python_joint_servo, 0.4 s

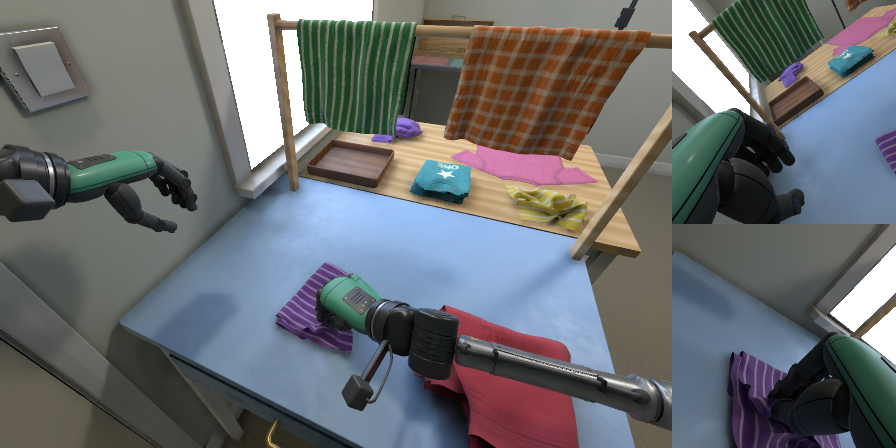R joints 59 41 -83 117 10 -34 51, 448 64 819, 28 33 -90, 58 69 44, 0, tips 15 40 125, 21 50 125, 5 48 126, -12 47 122, -28 49 109. L joints 18 36 21 130 62 -86 -2, 472 276 1018, 28 -22 -93, -87 36 -34, 24, tips 15 -27 124, 21 -66 125, 4 -67 125, -12 -67 121, -27 -69 109. Torso joints 223. Base. Head 6 32. Camera 155 9 1282, 76 8 -64, 10 -100 -1
right.servo_j([1.028, 0.721, -1.454, 2.047, 0.181, -0.586, 0.896])
right.gripper.move(0.000)
right.move_thumb(0.015, 0.040, 0.125)
right.move_index(0.021, 0.050, 0.125)
right.move_middle(0.005, 0.048, 0.126)
right.move_ring(-0.012, 0.047, 0.122)
right.move_little(-0.028, 0.049, 0.109)
left.servo_j([0.313, 0.620, 0.368, 2.268, 1.089, -1.494, -0.040])
left.gripper.move(0.024)
left.move_thumb(0.015, -0.027, 0.124)
left.move_index(0.021, -0.066, 0.125)
left.move_middle(0.004, -0.067, 0.125)
left.move_ring(-0.012, -0.067, 0.121)
left.move_little(-0.027, -0.069, 0.109)
torso.move(0.223)
base.move(0.000, 0.000, 0.000)
head.move(0.100, 0.551)

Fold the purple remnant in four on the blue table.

right.servo_j([0.897, 0.743, -1.392, 2.102, 0.009, -0.638, 0.979])
right.move_thumb(0.017, 0.057, 0.119)
right.move_index(0.020, 0.039, 0.122)
right.move_middle(0.004, 0.044, 0.124)
left.gripper.move(0.025)
left.move_index(0.021, -0.067, 0.125)
left.move_little(-0.027, -0.068, 0.109)
head.move(0.098, 0.551)
